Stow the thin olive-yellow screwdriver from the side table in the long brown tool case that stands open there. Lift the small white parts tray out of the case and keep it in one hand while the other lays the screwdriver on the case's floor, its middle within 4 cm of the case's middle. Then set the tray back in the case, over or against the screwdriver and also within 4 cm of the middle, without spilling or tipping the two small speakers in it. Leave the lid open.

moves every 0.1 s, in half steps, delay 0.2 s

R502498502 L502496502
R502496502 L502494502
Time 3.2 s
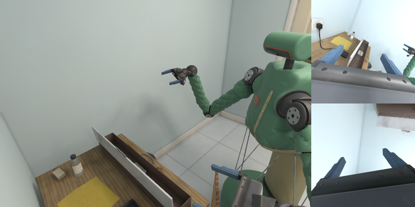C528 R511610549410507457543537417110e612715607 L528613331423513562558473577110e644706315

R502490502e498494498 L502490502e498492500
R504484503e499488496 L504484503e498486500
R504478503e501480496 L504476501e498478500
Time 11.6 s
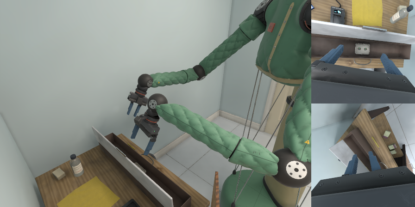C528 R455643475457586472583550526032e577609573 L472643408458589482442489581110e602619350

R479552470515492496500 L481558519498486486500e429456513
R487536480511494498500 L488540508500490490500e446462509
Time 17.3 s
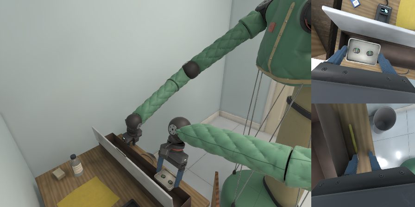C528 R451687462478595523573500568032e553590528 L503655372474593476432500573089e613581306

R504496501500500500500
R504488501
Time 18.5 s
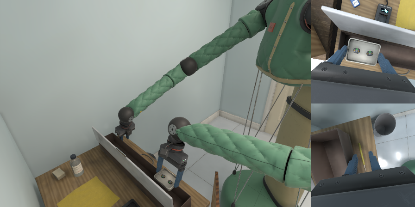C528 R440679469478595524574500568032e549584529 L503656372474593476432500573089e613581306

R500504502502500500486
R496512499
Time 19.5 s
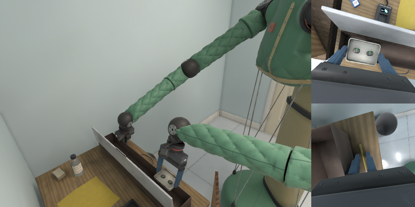C528 R439687469478594525574499568018e550584519 L503656372474593476432500573089e613581306

hold
hold
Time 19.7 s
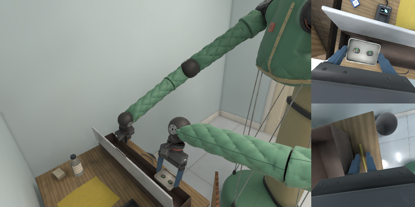C528 R439687469478594525574499568018e550584519 L503655373474593476432500573089e613581306

R506494503500500502482
hold
hold
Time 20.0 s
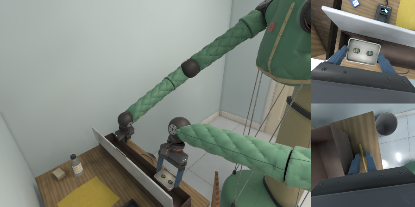C528 R439687469478594525574499568018e550584519 L503655372474593476432500573089e613581305

hold
hold
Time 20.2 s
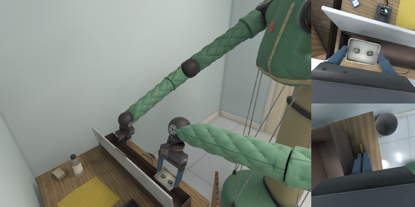C528 R439687469477594525574500568004e550585520 L503655372474593476432500573089e613581306

hold
R504486501500498500500
R504472501
R506450499498496500500
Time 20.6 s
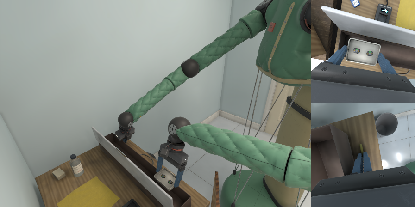C528 R439687469477594525574500568004e550585520 L503655373474593476432500573089e613581306

R509428495498494500500
R510410487498490500500e488484526
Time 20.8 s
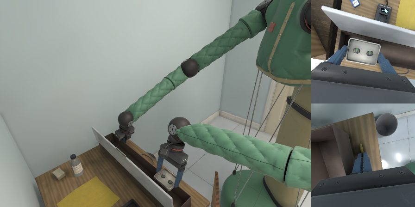C528 R439685469477594525573500568004e550584522 L503656372474593476432500573089e613581306

R515404470498486500500
R526416443498478502500
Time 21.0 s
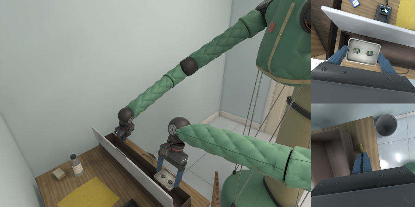C528 R440678468477594524571500570004e549583529 L503656372474593476432500573089e613581306

R532444416498470502500
R539474399498466502500 L502498500
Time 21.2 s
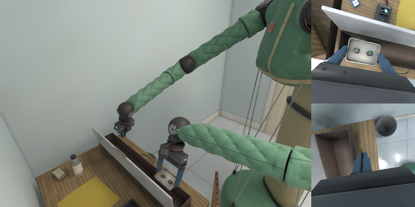C528 R441668465475594522568501573004e548582535 L503655373474593476432500573089e613581305

R538488393498466502500
R540494393496466501500e505506432
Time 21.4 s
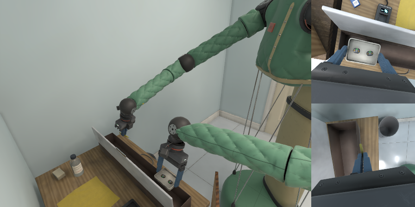C528 R444662457473594518560502580004e547580535 L503655373474593476432500573089e613581305

R540494393496466501500e508506428
R539502397496466501500e510506425
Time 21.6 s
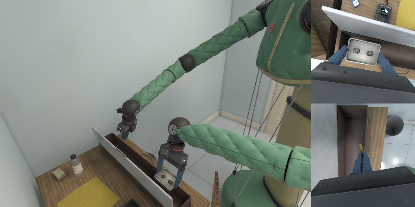C528 R449661443469594513546503588004e547580529 L503656372474593476432500573089e613581305

R539518401496468501500e514510417
R535546421498474502500
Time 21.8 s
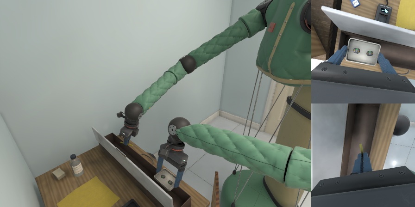C528 R452661434468594509538504592004e547581527 L503656372474593476432500573089e613581306

R526576452500486502500
R516584478
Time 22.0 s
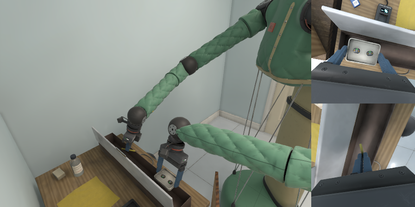C528 R456663423467594504527505596004e548581521 L503656372474593476432500573089e613581306

R512576492
R508554499
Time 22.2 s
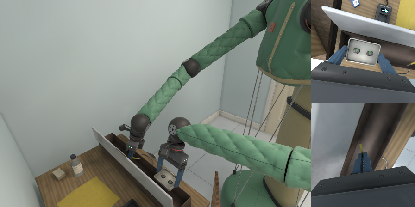C528 R458671417467594502521505598004e551584514 L503656372474593476432500573089e613581306

R506534501
R506518501
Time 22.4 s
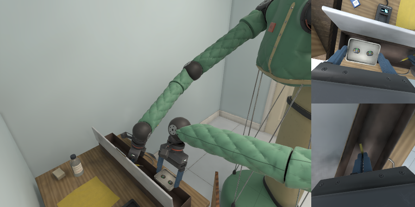C528 R459680416467594502520505598004e553587509 L503656372474593476432500573089e613581306

hold
R504496503
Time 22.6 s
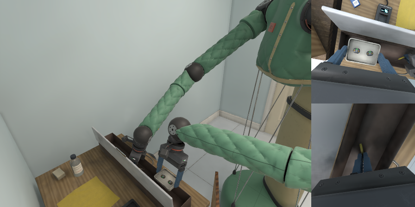C528 R460684416466594502521506598004e555588507 L503656372474593476432500573089e613581306

hold
hold
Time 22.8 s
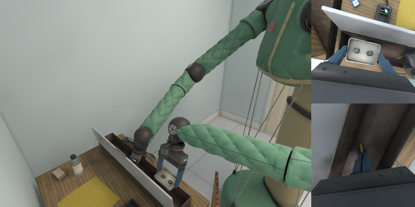C528 R460686416466594502521506598004e555588506 L503656372474593476432500573089e613581306

R502496502498498500512
hold
R504496503500500500500
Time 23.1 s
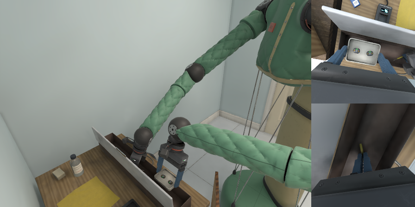C528 R460686415466594502521506598004e555588506 L503656372474593476432500573089e613581306

hold
R502486502
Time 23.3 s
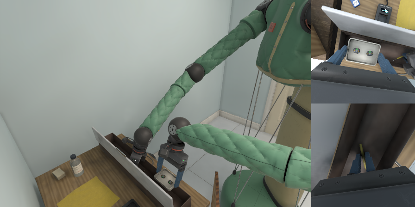C528 R460686415467594501520506598016e555588507 L503656372474593476432500573089e613581306

R499472506
R497452508
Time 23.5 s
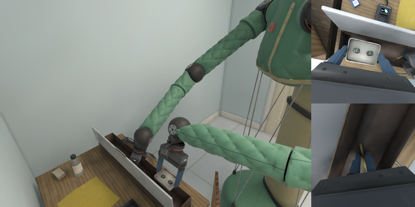C528 R460686415467594501520506598016e555588506 L503656372474593476432500573089e613581306

R496432512e488484508
R493412517 L497496508
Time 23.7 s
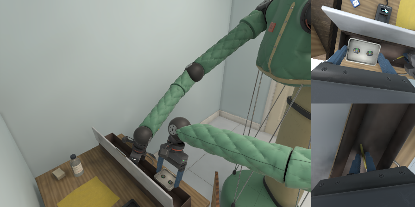C528 R459683416466594501520506598016e554587508 L503656372474593476432500573089e613581306

R489404531 L487498518
R487410553 L470502536
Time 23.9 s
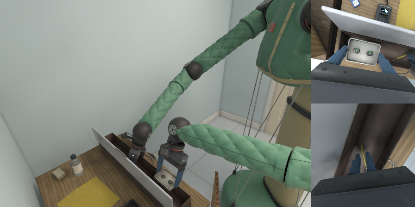C528 R459677416466594501520506598016e552586512 L503656372474593476432500573089e613581306

R486438583 L455506551
R485464603e493496576 L443508565
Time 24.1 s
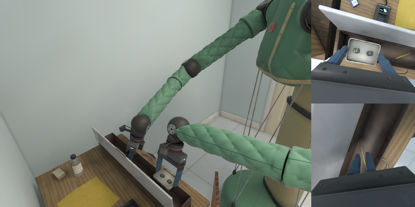C528 R458667419466594501520506598016e550583518 L502656374474593476432500573089e611582307

R486476611 L431508576
R488480611 L426510581
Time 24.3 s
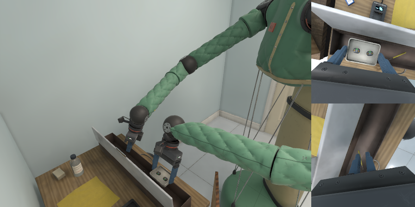C528 R456660427466594501520506598016e547580528 L497657379474594476432500573089e607586312

R488480611 L423510583500498502500
R489480606 L426516579
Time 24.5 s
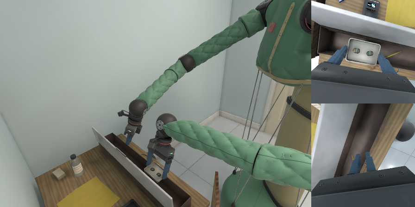C528 R454658438466594501520506598016e547581539 L490658386474594476432500573089e600590319

R489480602e508496562 L428526577
R491482590 L437546564501500504500
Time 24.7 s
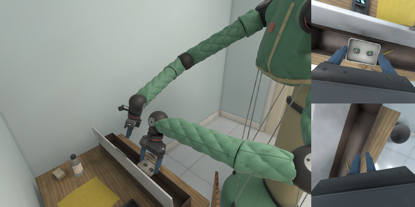C528 R453656450466594501520506598016e547579549 L481660395474594475431500573089e593594328

R494488574 L454572545505500505500
R494488560 L473586526507500505500
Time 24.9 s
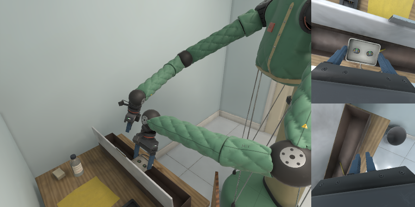C528 R451654461466594501520506598016e548578558 L473663403475594475431500573089e586598337

R497490542 L488576512507500505500
R498492526 L497556506506500503500
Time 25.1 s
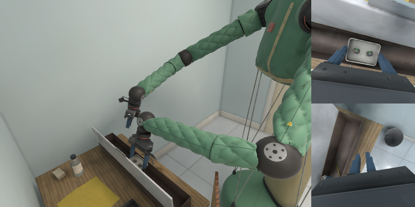C528 R450653468466594501520506598016e549578564 L468670408473594477431499572089e582601344

L502534502504502503500
L504518501
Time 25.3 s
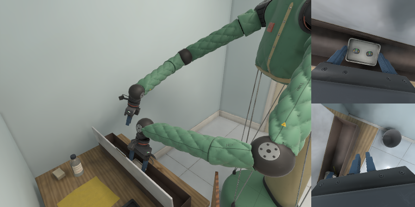C528 R449653473466594501520506598016e550577568 L466679410472594479431496572089e583604347

R504496503 L502506500502500502500
hold
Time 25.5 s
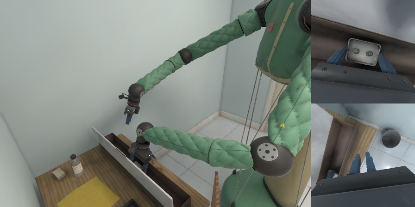C528 R449653475466594501520506598016e550576569 L466683410471594481432494573089e583605349

L502496500
hold
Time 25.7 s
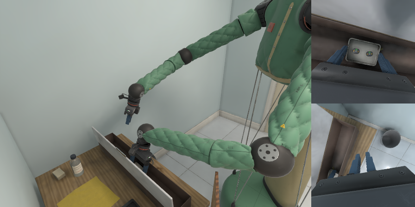C528 R449652475467594501520506598016e550576569 L466684410471594481432493573089e584605349

hold
L502496500500500500517
hold
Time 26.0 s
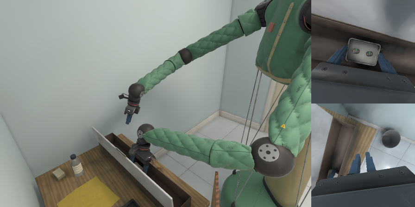C528 R449652475467594501520506598016e550576569 L466684410471594481432493573089e584605349

hold
L504496503
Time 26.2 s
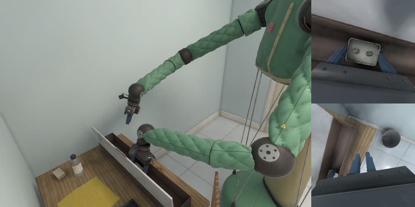C528 R449652475467594501520506598016e550576569 L466684410471594481432493573097e584605349

L504494503
L502484502
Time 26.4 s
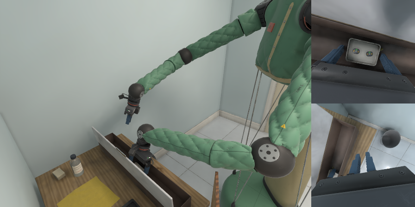C528 R449652475467594501520506598016e550576569 L466684410471594481432493573106e584605349

R502498500 L502468500
L502448500
